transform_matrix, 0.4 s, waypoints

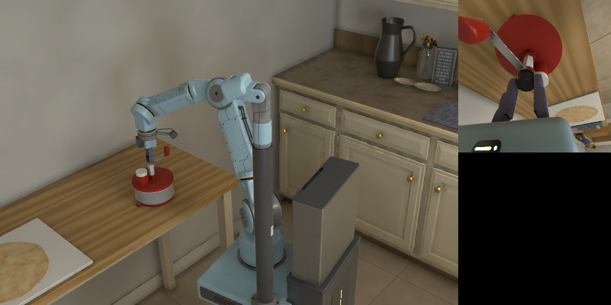R 551 -43 181, 1 0 -100, -83 55 -1, 26. Base. Camera -697 1260 1222, 49 -71 -50, -84 -54 -5
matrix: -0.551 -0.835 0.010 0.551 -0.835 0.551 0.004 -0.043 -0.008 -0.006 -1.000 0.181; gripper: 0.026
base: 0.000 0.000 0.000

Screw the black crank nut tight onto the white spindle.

matrix: -0.993 -0.115 0.014 0.560 -0.115 0.993 0.002 -0.038 -0.014 0.000 -1.000 0.179; gripper: 0.001
